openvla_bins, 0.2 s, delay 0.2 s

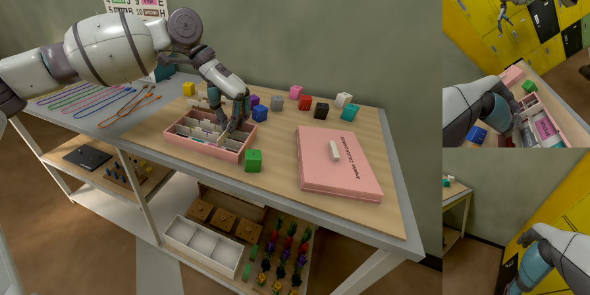R 704 154 16, 0 78 63, 64 -48 59, 119, tips 21 -14 152, 30 130 154, 6 130 155. L 22 -62 558, 6 80 60, -90 -21 38, 0, tips 21 -47 153, 29 -65 155, 5 -66 154. Base. Head 40 39. Camera 378, 0 -78 -63

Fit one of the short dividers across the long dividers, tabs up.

128 128 128 128 128 128 255 128 128 128 128 128 128 128 128 128 128 133 132 128 128 128 0 128 128 128 128 128 128 128 128 128 128 128 128 128 128
